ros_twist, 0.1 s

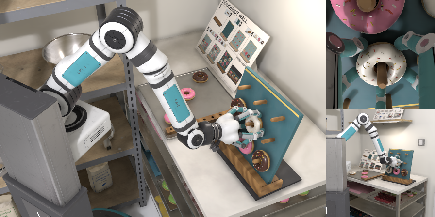R 407 -538 206, 83 -50 -24, 41 28 87, 73, tips 0 -43 147, 42 -13 147, 26 37 147, -26 37 147, -41 -13 147. Base. Camera -563 -835 1146, 62 43 -66, 54 -84 -3

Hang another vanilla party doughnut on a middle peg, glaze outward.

twist: {linear: {x: -0.003, y: 0.006, z: -0.001}, angular: {x: 0.00, y: 0.00, z: 0.00}}
gripper: {position: 0.075}
thumb: {thumb_x: 0.000, thumb_y: 0.000, thumb_z: 0.000}
index: {index_x: 0.000, index_y: 0.000, index_z: 0.000}
middle: {middle_x: 0.000, middle_y: 0.000, middle_z: 0.000}
ring: {ring_x: 0.000, ring_y: 0.000, ring_z: 0.000}
little: {little_x: 0.000, little_y: 0.000, little_z: 0.000}
cmd_vel: {linear: {x: 0.000, y: 0.000}, angular: {z: 0.00}}
